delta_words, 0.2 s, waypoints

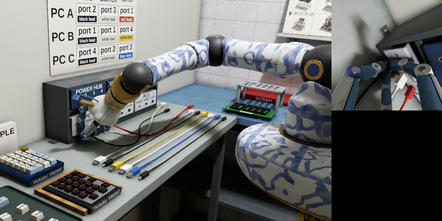R -208 346 887, -59 72 36, 17 -33 93, 11, tips 0 -10 146, 14 7 144, -13 7 147. Base. Camera 383, 2 29 96, 100 -6 0

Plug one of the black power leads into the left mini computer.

R right 2 down 2 away 1 tipright 1 close 11t499512494i498498499m516491491 B500500500
